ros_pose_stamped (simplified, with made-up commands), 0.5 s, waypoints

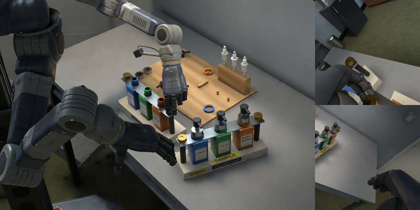R 271 -522 384, 0 0 -100, 98 20 0, 96, tips 15 -12 123, 21 106 124, 4 106 125, -13 107 122, -28 104 102. L 421 -65 143, 1 1 -100, 14 99 1, 20, tips 14 -29 123, 24 -65 126, 6 -63 125, -10 -40 60, -21 -40 54. Base. Camera 213 -1287 1160, 10 77 -63, 98 -19 -7
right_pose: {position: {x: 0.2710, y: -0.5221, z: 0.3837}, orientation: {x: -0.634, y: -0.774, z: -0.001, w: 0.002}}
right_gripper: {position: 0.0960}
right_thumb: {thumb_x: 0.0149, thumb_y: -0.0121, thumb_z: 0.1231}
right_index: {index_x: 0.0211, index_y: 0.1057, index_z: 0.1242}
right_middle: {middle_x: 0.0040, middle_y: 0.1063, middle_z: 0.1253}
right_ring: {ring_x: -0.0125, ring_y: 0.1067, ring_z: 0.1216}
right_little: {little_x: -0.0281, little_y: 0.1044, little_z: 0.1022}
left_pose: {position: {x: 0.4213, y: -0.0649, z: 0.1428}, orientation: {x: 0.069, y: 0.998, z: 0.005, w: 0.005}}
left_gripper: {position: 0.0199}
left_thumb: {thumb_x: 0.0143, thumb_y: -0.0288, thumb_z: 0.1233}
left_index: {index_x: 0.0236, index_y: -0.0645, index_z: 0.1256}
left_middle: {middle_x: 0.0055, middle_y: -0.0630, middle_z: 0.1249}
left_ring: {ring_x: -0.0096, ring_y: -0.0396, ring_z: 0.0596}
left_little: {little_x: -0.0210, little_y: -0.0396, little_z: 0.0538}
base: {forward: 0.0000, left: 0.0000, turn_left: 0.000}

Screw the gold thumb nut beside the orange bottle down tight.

right_pose: {position: {x: 0.2708, y: -0.5216, z: 0.3839}, orientation: {x: -0.634, y: -0.774, z: -0.001, w: 0.002}}
left_pose: {position: {x: 0.4205, y: -0.0653, z: 0.1440}, orientation: {x: 0.434, y: 0.901, z: -0.003, w: 0.002}}
left_gripper: {position: 0.0254}
left_thumb: {thumb_x: 0.0141, thumb_y: -0.0259, thumb_z: 0.1234}
left_index: {index_x: 0.0238, index_y: -0.0681, index_z: 0.1256}
left_middle: {middle_x: 0.0054, middle_y: -0.0667, middle_z: 0.1250}
left_ring: {ring_x: -0.0096, ring_y: -0.0396, ring_z: 0.0608}
left_little: {little_x: -0.0211, little_y: -0.0398, little_z: 0.0541}
base: {forward: -0.0001, left: 0.0001, turn_left: 0.000}
